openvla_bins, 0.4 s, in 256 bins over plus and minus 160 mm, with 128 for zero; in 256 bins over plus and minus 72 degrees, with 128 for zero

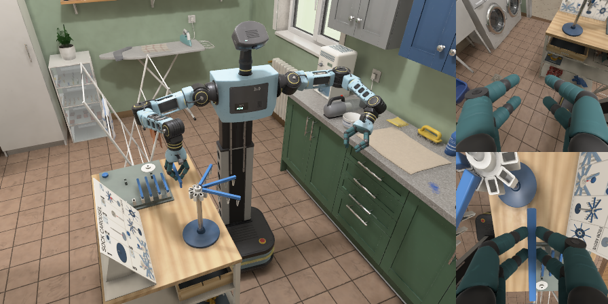R -213 95 1393, -1 85 52, -92 20 -34, 5, tips 19 -11 130, 19 11 131, -19 10 131, -19 -11 130. L 556 -27 1475, -53 84 -7, -71 -40 58, 34, tips 18 25 131, 19 -25 131, -19 -25 131, -19 25 131. Base. Camera 1155, -1 -82 -57

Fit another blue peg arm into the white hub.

156 128 115 125 123 121 0 128 128 128 128 128 128 128 128 128 128 128 128 128 128 128 128 128 128 79 128 128 128 128 128 128 128 128 128 128 128 128 128 128 128
